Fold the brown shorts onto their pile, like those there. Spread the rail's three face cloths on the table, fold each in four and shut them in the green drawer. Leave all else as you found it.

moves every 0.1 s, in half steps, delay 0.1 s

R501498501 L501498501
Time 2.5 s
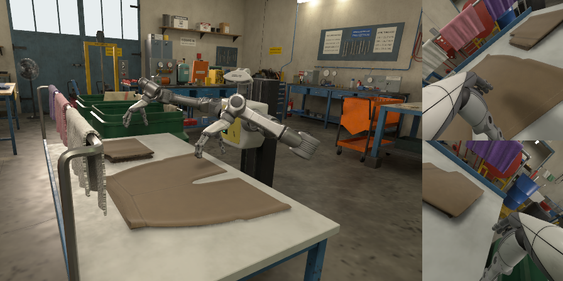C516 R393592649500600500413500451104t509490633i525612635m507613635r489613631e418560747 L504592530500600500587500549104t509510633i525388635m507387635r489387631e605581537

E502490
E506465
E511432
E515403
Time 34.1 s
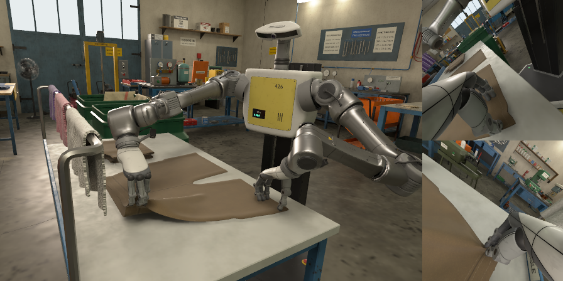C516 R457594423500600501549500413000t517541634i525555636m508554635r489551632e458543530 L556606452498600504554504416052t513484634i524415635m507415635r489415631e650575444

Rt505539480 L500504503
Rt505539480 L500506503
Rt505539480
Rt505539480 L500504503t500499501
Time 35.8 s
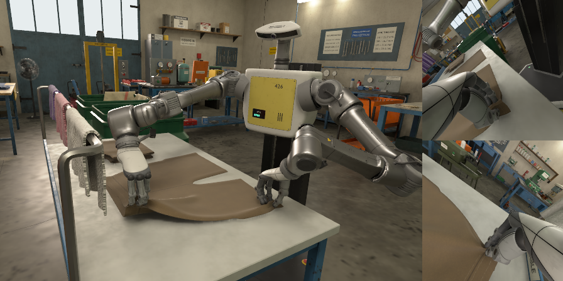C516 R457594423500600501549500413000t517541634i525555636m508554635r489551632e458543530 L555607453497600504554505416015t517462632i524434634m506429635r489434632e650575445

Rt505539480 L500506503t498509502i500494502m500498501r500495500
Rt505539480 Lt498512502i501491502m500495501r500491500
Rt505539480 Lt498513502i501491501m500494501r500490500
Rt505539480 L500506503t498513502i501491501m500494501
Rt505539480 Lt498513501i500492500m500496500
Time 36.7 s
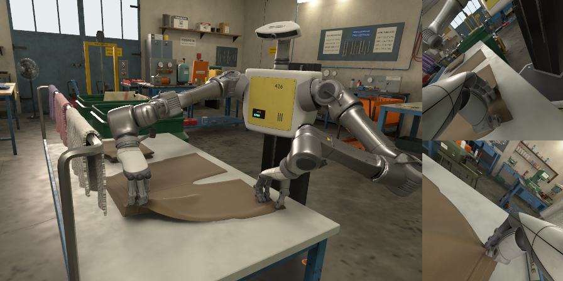C516 R457594423500600501549500413000t517541634i525555636m508554635r489551632e458543530 L555607453498600503554504416038t514476633i525421635m506422635r489423632e650575444

Rt505539480 Lt502477494i499513497m500507498
Rt505539480 Lt504465488i498519495m500511497
Rt505539480 Lt503469488i499517496m500509498r500501500
Rt505539480 Lt501481492i499512497m500508498r500503500
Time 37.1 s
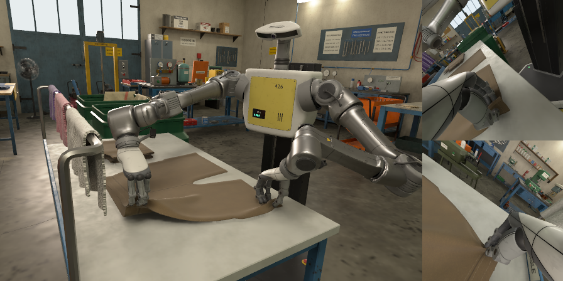C516 R457594423500600501549501413000t517541634i525555636m508554635r489551632e458543530 L555607453498600504554504416003t519451627i523434632m506429633r489427632e650575445

Rt505539480 L500502503t499491497i499509498m500505499r500504500
Rt505539480 Lt499496500i499507499m500504500r500505500
Rt505539480 Lt498501502i500504500m500502501r500504500
Rt505539480 L500504503t498504503i500502500r500504500
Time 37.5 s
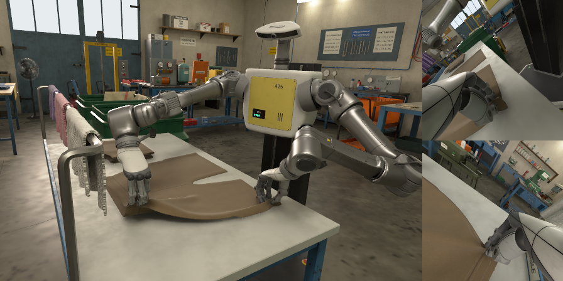C516 R457594423500600501549500413000t517541634i525555636m508554635r489551632e458543530 L555607453497600504554505416001t519451628i524435633m506432633r489431632e650575445

Rt505539480 Lt498505503i500501501r500503500
Rt505539480 L500506503t498506502i500499501m500501501r500503500
Rt505539480 L500504503t499499500i500502500m500502500
Rt505539480 L500504503t499496499i500503500m500503500r500502500
Rt505539480 L499504504t501487495i500507498m500504499
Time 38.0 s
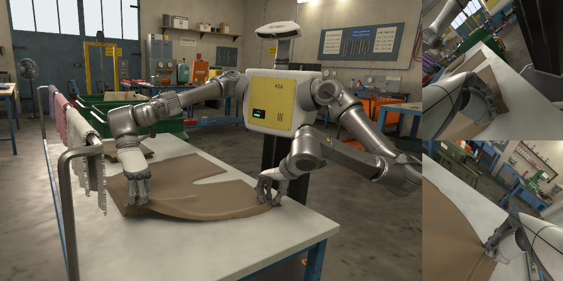C516 R457594423500600501549500413000t517541634i525555636m508554635r489551632e458543530 L555607453497600504554505416004t518456632i524437634m506434634r489436632e650575445

Rt505539480 Lt502480491i499511496m500507498
Rt505539480 Lt502475487i498514494m500509497r500501500
Rt505539480 L500504503t503474487i498515494
Rt505539480 L499504504t503474487m500508497r500501500
Rt505539480 Lt503474487m500508497r500502500
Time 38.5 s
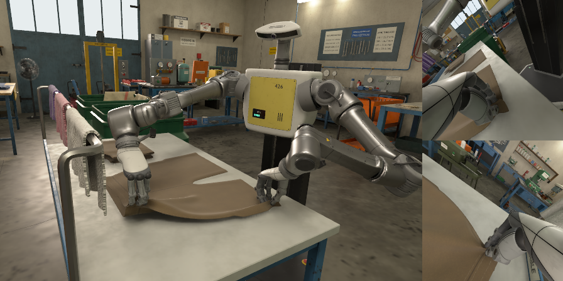C516 R457594423500600501549500413000t517541634i525555636m508554635r489551632e458543530 L555607454497600504554505416000t518453631i524438634m507436634r489438632e650576445

Rt505539480 Lt503473486i498516493m499509497
Rt505539480 Lt503473486i498517493
Rt505539480 Lt503473486r500501500
Rt505539480 Lt503473486m500509496
Rt505539480 L500504503t503473486r500501500
Rt505539480 Lt503473486
Rt505539480 Lt503473486i498518493
Rt505539480 Lt503473486
Rt505539480 Lt503473486
Rt505539480 Lt503472485m500510496r500501500
Rt505539480 Lt503472485
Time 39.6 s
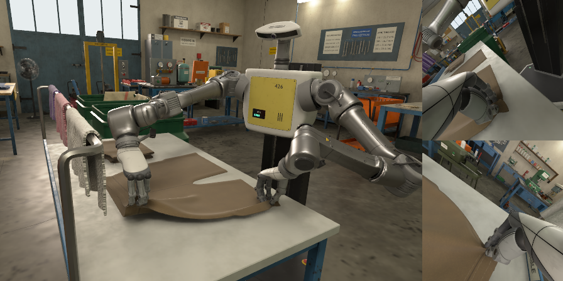C516 R457594423500600501549500413000t517541634i525555636m508554635r489551632e458543530 L554607454497600504554505416000t518453631i525438634m506437634r489441632e650576445

Rt505539480 Lt503472485
R500496503t505539480 L501500504t503472485
R500492506t505539480 L501494504t503472485
R497488508497500500500t505539480 L500486506t503472485
R496486510t505539480 L500476506t503472485i497518492
R494484511t505539480 L499470507t503472485
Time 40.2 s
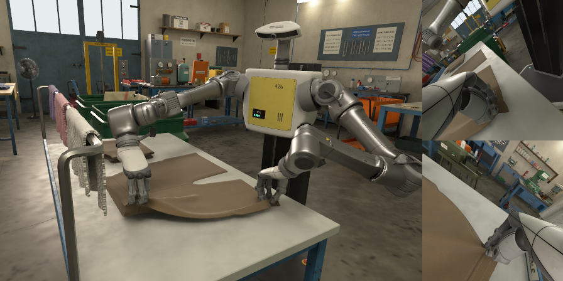C516 R456593424500600500549500413000t517541634i525555636m508554635r489551632e457543531 L555605454498600504554505416000t518453631i525438634m506437634r489441632e650574444

R497482511t505539480 L499468507t503472485
R496482510t505539480 L497468508t503472485
R494482511t505539480 L497466511t503472485r500501500
R493480513t505539480 L496462513t503472485m499510496
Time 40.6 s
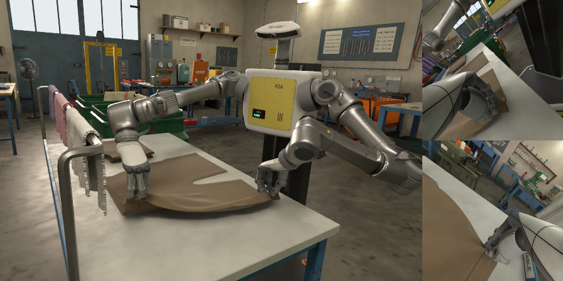C516 R456590425500600499549500413000t517541634i525555636m508554635r489551632e455541533 L554599455497600504554504416000t518453631i526438634m506437634r489441632e649572442

R493478516t505539480 L494458514t503472485
R491478517t505539480 L494456517t503472485
R490478518t505539480 L493456518t503472485m500510496
R489478520t505539480 L490454521t503472485
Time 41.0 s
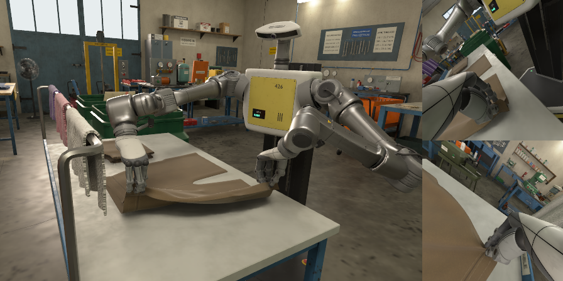C516 R454586428500600499549500413000t517541634i525555636m508554635r489551632e452540536 L553590458497600503554504416000t518453631i526438634m506438634r489442632e646568439

R490476521t505539480 L489452525t503472485i496519492
R489476523t505539480e487484510 L486450528t503472485
R487476524t505539480 L484450533t503472485
R486476525t505539480 L482450535t503471485
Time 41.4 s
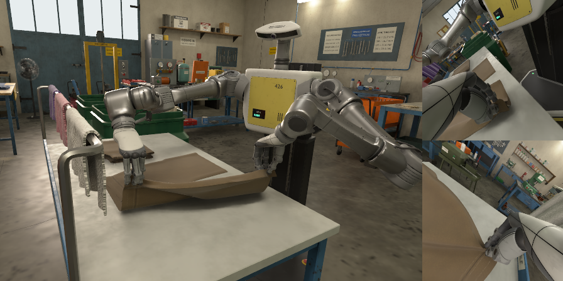C516 R452581432500600499549500413000t517541634i525554636m509554635r489551632e449537540 L550581463498600503554504416000t518453632i525438635m506438635r489442632e641564435

R484478527t505539480 L480450540t503471485
R483478528t505539480 L477450542t503471485
R482478530t505539480 L476450547t503471484m500511495r500501500e445488484
R482480532t505539480 L473452549500500500500t503471484i497520491
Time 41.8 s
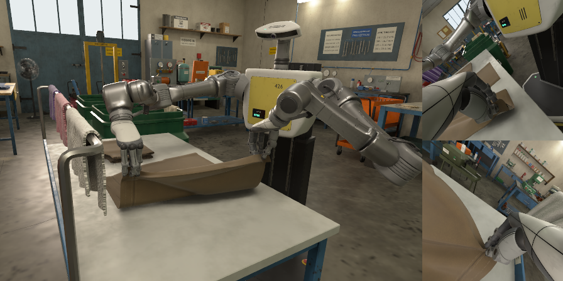C516 R448577437500600499549499413000t517541634i525554636m509554635r489551632e445536545 L546570471498600503554504416000t518452632i524437635m506438635r489442632e632560432

R480480534t505539480 L472454554t503471484
R479482535t505539480 L469458557t503471484
R479484535t505539480 L469460559500500500500t503471484
R479486538499500499500t505539480 L466462562499500499500t503471484
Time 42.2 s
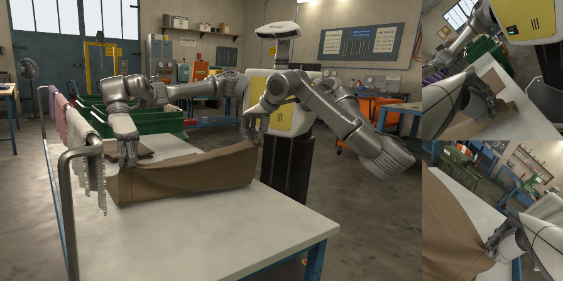C516 R444573444500600499549499413000t517541634i525554636m509554635r489551632e441535551 L540561482498600503554504416000t518452632i523437635m506438635r489442632e618556429

R479488538497498497500t505539480 L463466565496500499500t503471484
R476490538496498496500t505539480 L463470568494500497500t503471484
R474490540494500497500t505539480 L462474569494500497500t503471484
R477494540494500497500t505539480 L460478571494500497500t503471484e405480513
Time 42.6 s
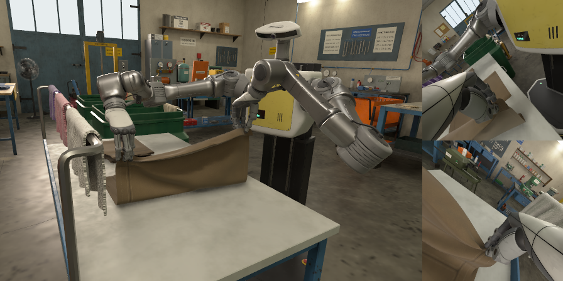C516 R439572451502600497550496413000t517541634i525554636m509554635r489551632e438536559 L532555495501600499554499416000t518452632i523437635m506438635r489442632e599549428

R476496541494498497500t505539480 L462484572494500497500t503471484e404482520
R477500540496498496500t505539480 L460488571494500497500t503471484e408482524
R477500540494498494500t505539480 L459494569494500497500t503471484
R477504540494500497500t505539480 L459498569496500499500t503471484
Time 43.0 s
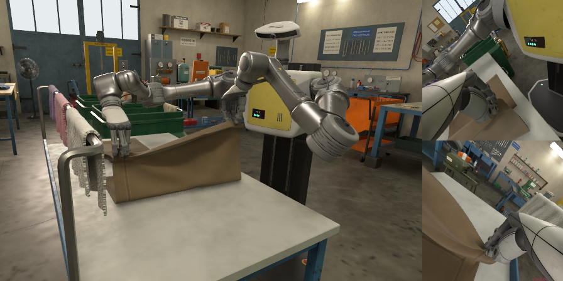C516 R434571459504600492551491414000t517541634i525554636m509554635r489551632e435538568 L523552509504600495554493416000t518452632i523437635m506438635r489442632e578543433

R479506538494500497500t505539480e491506534 L459504569496500499500t503471484
R483504528497498497500t505539480 L469504554496500499500t503471484
R494500514499498499500t505539480 L486502528t503471484
R503500503t505539480 Lt503471484
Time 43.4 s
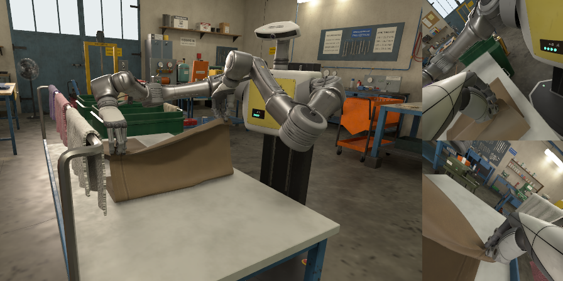C516 R429572466507599489551487415000t517541634i525554636m509554635r489551632e434538574 L515553522507599491553489416000t518452632i523437635m506438635r489442632e565540439

Rt505539480 Lt503471484
Rt505539480 Lt503471484
Rt505539480 Lt503471484
Rt505539480 Lt503471484
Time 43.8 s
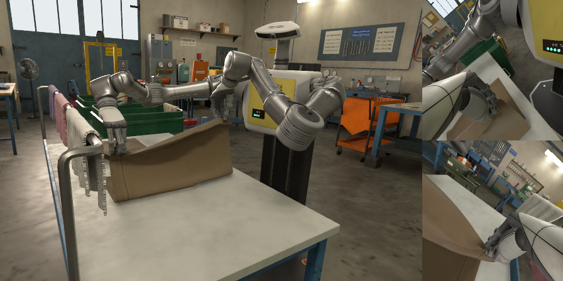C516 R429573466507599489551487415000t517541634i525554636m509554635r489551632e434539574 L516553522506599491553490416000t518452632i523437635m506438635r489442632e566541439

R504498499t505539480 Lt503471484
Rt505539480 Lt503471484
Rt505539480 Lt503471484
Rt505539480 Lt503471484
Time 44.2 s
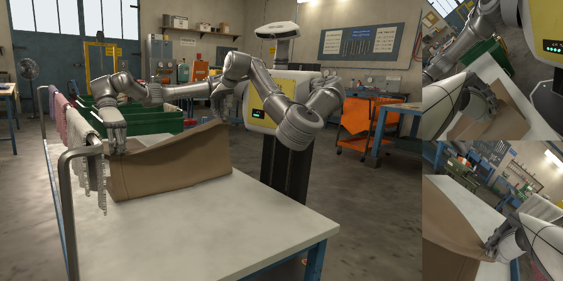C516 R429573465507599489551487415000t517541634i525554636m509554635r489551632e434539574 L515553522506599491553490416000t518452632i523437635m506438635r489442632e566541439

Rt505539480 Lt503471484
Rt505539480 Lt503471484
Rt505539480 Lt503471484
Rt505539480 Lt503471484
Rt505539480 Lt503471484
R497500508499500499500t505539480 L493500516497500500500t503471484
R489506523496500499500t505539480 L476504538496498499500t503471484
R480510534494500497500t505539480 L465510555494498497500t503471484
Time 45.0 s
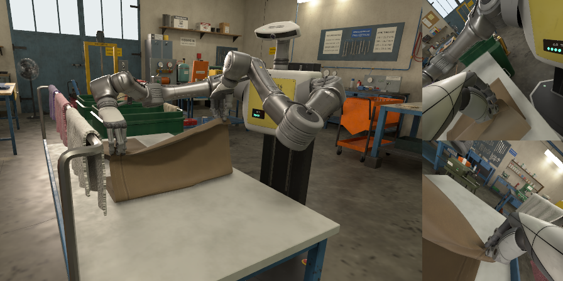C516 R429573466507599489551487415000t517541634i525554636m509554635r489551632e434539575 L515553522506599491553489416000t518452632i523437635m506438635r489442632e564540440

R479512535494500497500t505539480 L462518561494500497500t503471484
R482516532494498497500t505539480 L465526561494500497500t503471484
R484516530494498497500t505539480 L467530558494500497500t503471484e450510547
R486518528496500496500t505539480 L469534554496500499500t503471484e458496542
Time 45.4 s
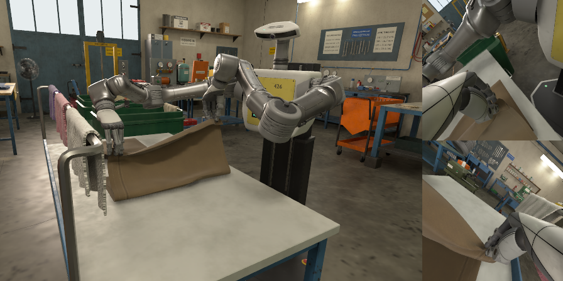C516 R424577473509598484551482416000t517541634i525555636m509554635r489551632e433543583 L506558536510599486553483417000t518452632i523437635m506438635r489443632e549539452

R486520528496500496500t505539480 L472536551494500500500t503471484e465478532
R486520525494498497500t505539480 L473538547494500500500t503471484e467482532
R487522524494498497500t505539480 L474540542496500499500t503471484
R487520521t505539480 L477540540496500499500t503471484
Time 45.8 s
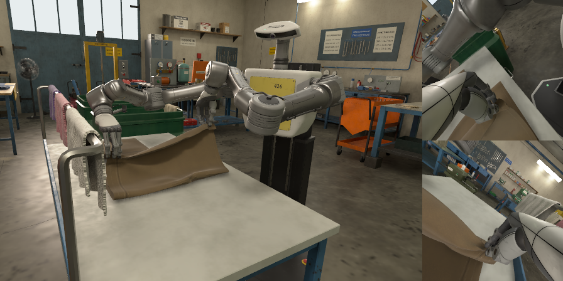C516 R421581479512597481551477417000t517541634i525555636m509554635r489551632e433546588 L499566546512598482553478418000t518452632i523437635m506438635r489443632e542536459

R489522520497500497500t505539480 L480542537496500499500t503471484
R493522518496500499500t505539480 L483542534496500499500t503471484
R494522517496500499500t505539480 L483542531496500499500t503471484
R493520516496500499500t505539480 L484540527496500499500t503471484
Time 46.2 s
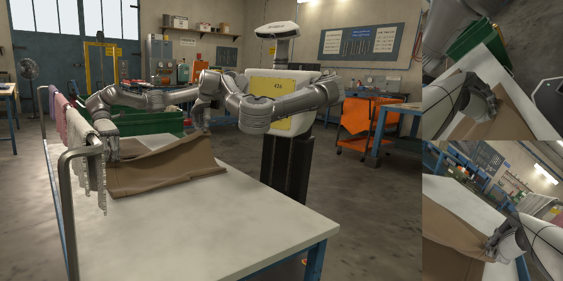C516 R418586482514597478551474418000t517541634i525555636m509554635r489551632e434549591 L495575553514597478552474419000t518452632i523437635m506438635r489443632e537539467

R494520514497498497500t505539480 L487540524496500499500t503471484
R494520511497498497500t505539480 L490540521t503471484
R496520510496500499500t505539480 L491540517497500500500t503471484
R497518508496500499500t505539480 L493536516497500500500t503471484e491506517
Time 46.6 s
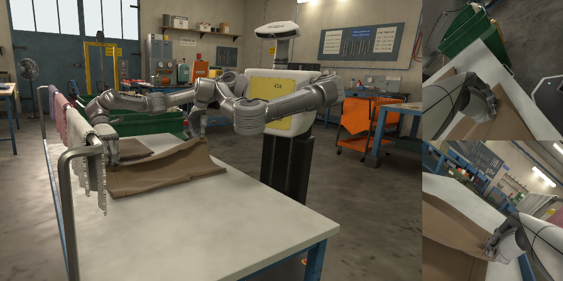C516 R417590485516596476551471419000t517541634i525555636m509554635r489551632e434551592 L492583557516596476552471420000t518452632i523437635m506438635r489443632e535541471

R499516510t505539480 L494534514497500500500t503471484e489486514
R499516507t505539480 L497530511t503471484e490474507
R500514506t505539480 L497528508500500500500t503471484e492468503
R501512504t505539480 L499526507t503471484e493476504
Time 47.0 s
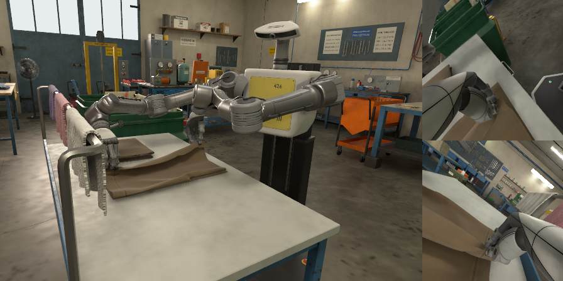C516 R415595487517595474551469420000t517541634i525555636m509554635r489551632e435554594 L490591560517595474552469420000t518452632i523437635m506438635r489443632e532537474

R501510504t505539480 L500524506t503471484e493482507
R500510503t505539480 L500520506t503471484e496488504
R500508503t505539480 L500518503t503471484e496490504
R501506501t505539480 L500512503t503471484e497492503
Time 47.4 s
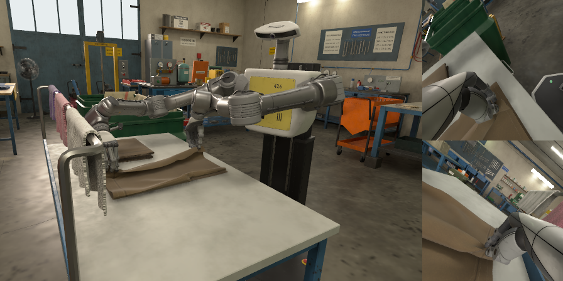C516 R415598487517595474551469420000t517541634i525555636m509554635r489551632e436555594 L489596561517595474552469420000t518452632i523437635m506438635r489443632e531534475

Rt505539480 Lt503471484
Rt505539480 Lt503471484
Rt505539480 Lt503471484
Rt505539480 Lt503471484
Rt505539480 Lt503471484
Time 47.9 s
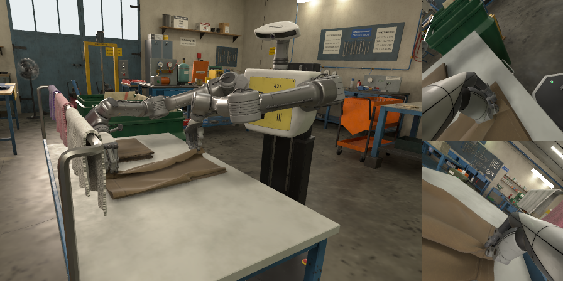C516 R415599487517595474551469420000t517541634i525555636m509554635r489551632e436556594 L489597561517595474552469420000t518452632i523437635m506438635r489443632e531533475

Rt505539480 L504500499t503471484
R503496500t505539480 Lt503471484
R504496499t505539480 L504498499t503471484
Rt505539480 Lt503471484
Rt505539480 Lt503471484
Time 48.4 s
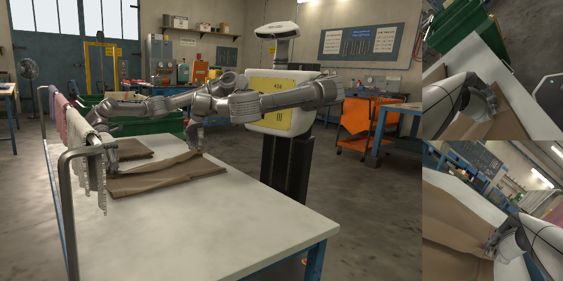C516 R415599487517595474551469420000t517541634i525554636m509554635r489551632e436556594 L489598561517595474552469420000t518452632i523437635m506438635r489443632e531533475

Rt505539480 Lt503471484
Rt505539480 Lt503471484
Rt505539480 L504500501t503471484
R503500503499500499500t505539480 L503502503t503471484e497490503
R501502504t505539480 L503504506t503471484e493484510
R501506504t505539480 L503506508t503471484e493484510
R501506504t505539480 L503508508500502500500t503471484e493482510
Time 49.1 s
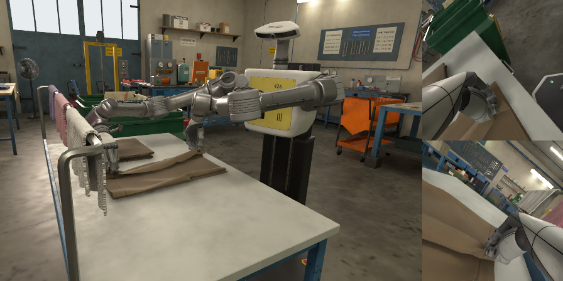C516 R415599488517595474551468420000t517541634i525555636m509554635r489551632e436556594 L489598562517595474552469420000t518452632i523437635m506438635r489443632e530531476

R501506504t505539480 L503508506t503471484e493482510
R501502504t505538481i494477489m497489494r500501500 L504506504t503472485i498520492e493480510
Rt503527488i496486493m498495496r500505500 Lt501482491i499514495m500506497r500497500e497492503
Rt500508497i499501499m498505499r500512501e499498493 Lt499500499i501504498m500500499r500493500
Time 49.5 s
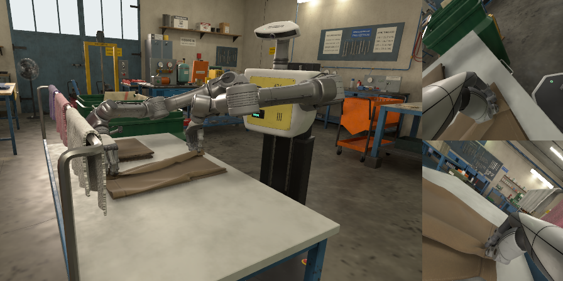C516 R415601489517595474551468420000t517541634i525554636m508554635r489551632e436557594 L489600563517595474551469420000t518452632i523437635m506438635r489443632e529527477

Rt499495500i500510500m499512500r500514500 L503498500t498511502i502497500m500496500r500491500
Rt499492500i500514500m499512500r500511500 Lt498513502i501496500m500496500
Rt498490501i500510499m500510501 Lt498513502i501495501m500496500
R503498500t499495500i500504499m500503500 Lt499506502i500498501m500498501
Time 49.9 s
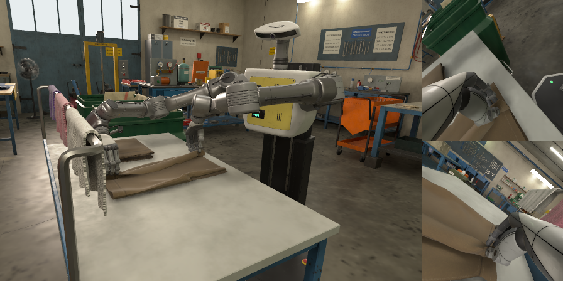C516 R415601488517595474551468420009t517539634i525563636m506564635r489565632e436556594 L489600563517595474551469420010t517461633i525435635m506435635r489434632e529527477

Rt500499500 Lt500501501m500500501
Rt500499500i500501500m500501500r500503500 Lt500501500i500498500m500498500r500497500
Rt499495500i500505500m500505500r500506500 Lt499504500i500494500m500494500r500493500
Rt499494500i500506500m500506500r500507500 Lt499506500i500493500m500493500r500493500
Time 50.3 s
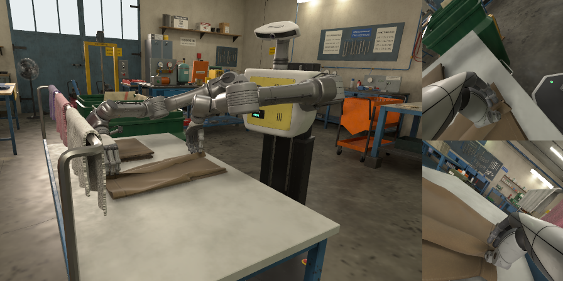C516 R415601488517595474551468420018t516534634i525568635m506568635r489567632e436556594 L489600563517595474551469420017t516467635i525433636m507433636r489433632e529527477

hold
hold
hold
hold
hold
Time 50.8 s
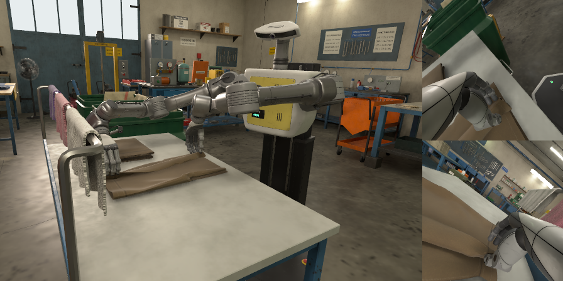C516 R415601488517595474551468420029t515528634i525574635m506573635r489574632e436556594 L489600563517595474551469420030t515472635i525426636m507426636r489426632e529527477

Rt500498500i500502500m500502500r500502500
Rt499494500i500506500m500506500r500506500 Lt499504500i500497500m500496500r500496500
Rt499493500i500507500m500507500r500507500 Lt499507500i500493500m500493500r500493500
Lm500493500r500493500
Rm500503500
hold
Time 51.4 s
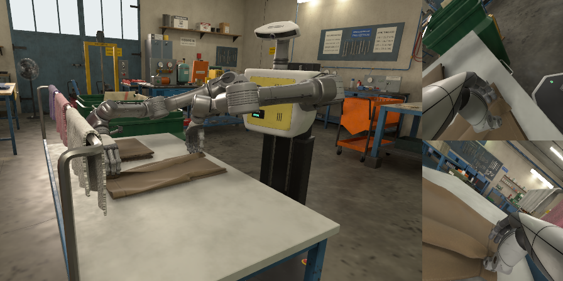C516 R415601488517595474551468420043t514521634i525581635m506580635r489581632e436556594 L489600563517595474551469420043t514478635i525420636m507419636r489419632e529527477

hold
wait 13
R507488501504498504500 L503496497504500504500
R513480504508496508500 L503496494510500507500
R520474509513496510500 L504496493513500510500
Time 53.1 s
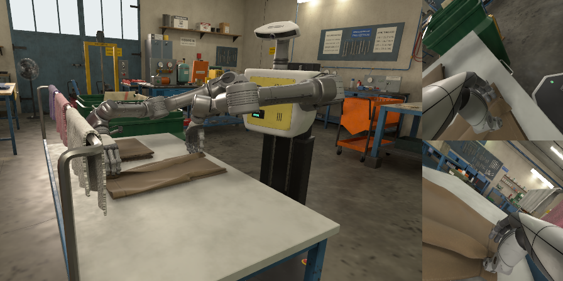C516 R415600489517595475552470420044t514521634i525581635m507581635r489582632e436556594 L489600563516596475551470419044t514479635i525419636m507419636r489418632e530527476

R528474517514496511500 L504496493514500509500
R538474527516496513500 L503496494516500510500
R549478535516496513500 L501498493517500511500
R561484541518496513500 L504498493518500513500
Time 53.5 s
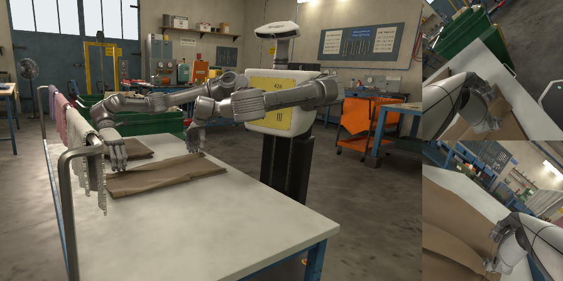C516 R421595493508599486556484419044t514521634i525581635m507581635r489582632e434549600 L489600562508599486553484417044t514479635i525419636m507419636r489418632e535534468

R566490547518494513500e496470538 L504500490520500511500
R569500550518494513500e496468533 L506502492520500511500
R568508551518494513500e499478530 L504504493520500511500
R562514545520496511500 L503504494518500513500
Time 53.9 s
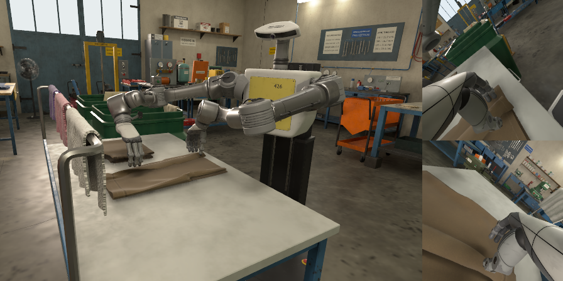C516 R432594502499600497560498420044t514521634i525581635m507581635r489582632e433544607 L489600561501600498554498416044t514479635i525419636m507419636r489418632e541540462

R551520537520496511500 L503506494518500513500
R538524527517496511500 L504508496517500511500
R528524517516496510500 L506508497516500510500
R518520510514496509500 L503506497514500509500
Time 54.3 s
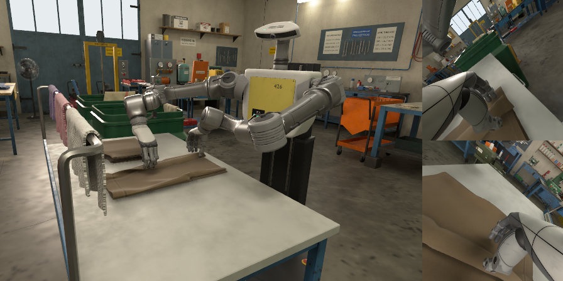C516 R442598511490599510561514422044t514521634i525581635m507581635r489582632e433542610 L489601560492599512553514416044t514479635i525419636m507419636r489418632e549551457

R511516506511496509500 L503504500513500507500
R500508508 L499502507
R491504517503498503500 L493500516503500503500
R486500523 L489500523
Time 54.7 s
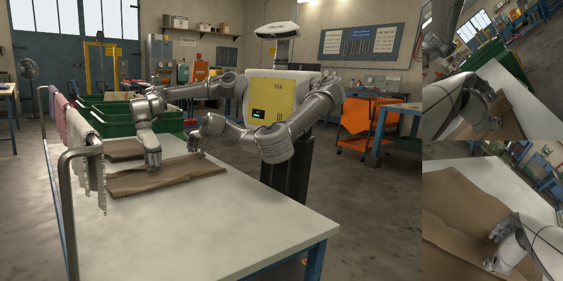C516 R444602513484597518562524425044t514521634i525581635m507581635r489582632e433542609 L488602561487597520552523418044t514479635i525419636m507419636r489418632e553558456

R484498524 L489500525
R484496524 L487498524
R484498524 L487498524
R483498525 L486498525
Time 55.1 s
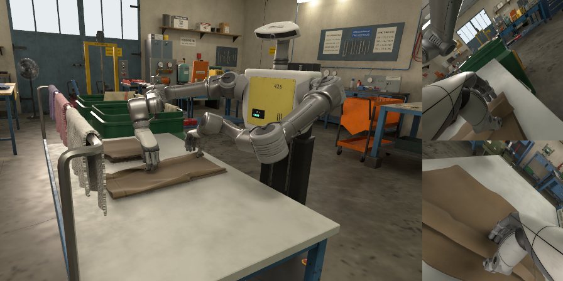C516 R440602518484597518562524426044t514521634i525581635m507581635r489582632e433541613 L485602566487597520552524418044t514479635i525419636m507419636r489418632e549559461

R482498527 L487498527
R483498525 L487498527
R483498525 L486498525
R483498525 L486498525
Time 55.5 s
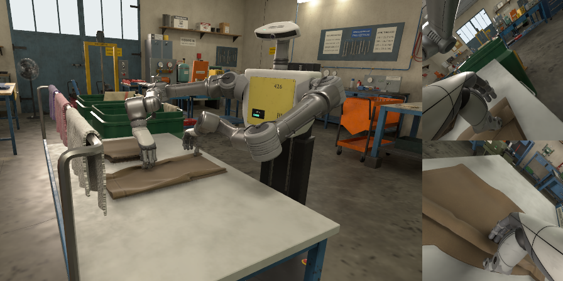C516 R436602524484597518562524425044t514521634i525581635m507581635r489582632e434538618 L482603572487597520552524418044t514479635i525419636m507419636r489418632e545559466

R483498525 L486498525
R489498517 L491498517
R499498507
Ri500500501
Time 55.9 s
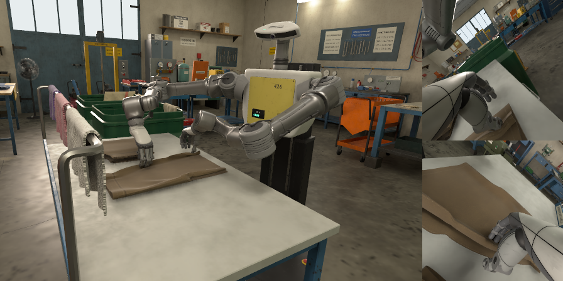C516 R432603528484597518562524426044t514521634i525581635m507581635r489582632e435537621 L479603576487597520552524418044t514479635i525419636m507419636r489418632e543559469

hold
hold
hold
R496498510501502499500i500501500 L496500510500498500500
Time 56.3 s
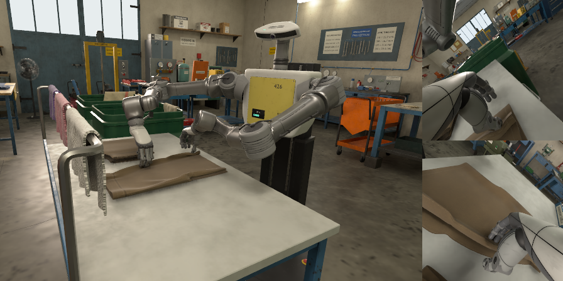C516 R433602528484597518562524426044t514521634i525581636m507581635r489582632e435537621 L479603576487597520552524418044t514479635i525419636m507419636r489418632e543560469

R489498520 L491500520
R484498524 L487498524e482490521
R484496524 L487498524e479478518
R487496521i500499500 L490498521e480478517
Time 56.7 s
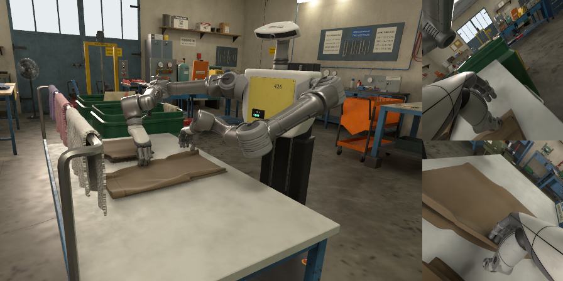C516 R429602532485597519562524425045t514521634i525582636m507581635r489582632e435535624 L476603580487597520553524418044t514479635i525419636m507419636r489418632e539558473

R489496520 L491496520e482482518
R490488516 L493488516e482474513
R494478511 L494478511e482464507
R497466508 L499466507e482452501
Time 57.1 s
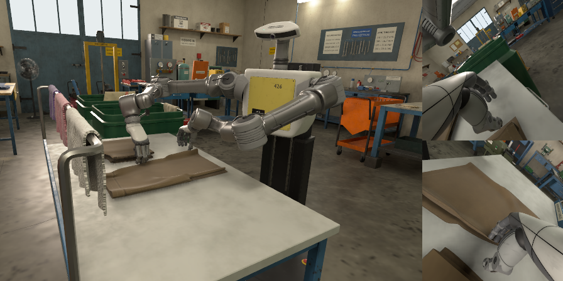C516 R427601535485597519562524425044t514521634i525581636m507582635r489582632e436533626 L474601583487597520553524418044t514479635i525419636m507419636r489418632e537555475

R500460508 L503460503e483438494
R500454508 L507456496e486430489
R500450506 L510450487e493434482
R500446503 L514448480
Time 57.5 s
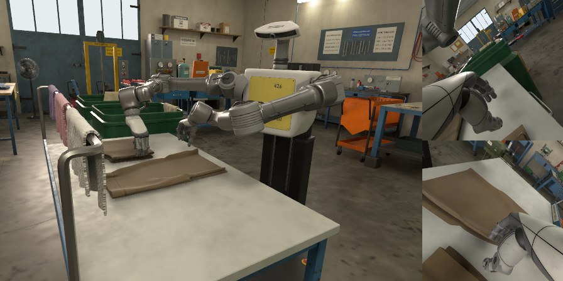C516 R426592537485597519562524425044t514521634i525581636m507582635r489582632e436527629 L474592583487597520553524419044t514479635i525419636m507419636r489418632e533540473

R500446500 L517446475
R501448499 L520448472
R504454499 L518454473
R504470499 L513472484
